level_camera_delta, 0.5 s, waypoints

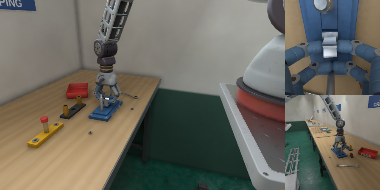R -149 378 778, 0 100 0, -97 0 25, 14, tips 18 -18 130, 18 12 131, -18 6 129, -18 -7 129. Base. Camera 416, 2 40 92, 100 -4 0

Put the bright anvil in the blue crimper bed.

R500512499500500500486t501503499i500493496m500498499r500502499 B500500500
